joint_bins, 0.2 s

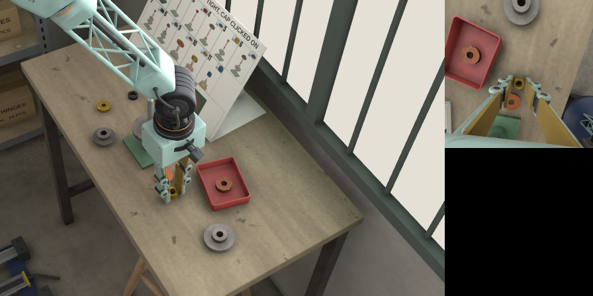R joints 28 55 88 0 38 -122, 806 -415 27, 0 0 -100, -100 -7 0, 31. Torso joints 161. Camera 309 -1225 1379, 39 49 -78, 84 -54 7

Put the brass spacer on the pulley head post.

128 128 128 128 128 128 0 128
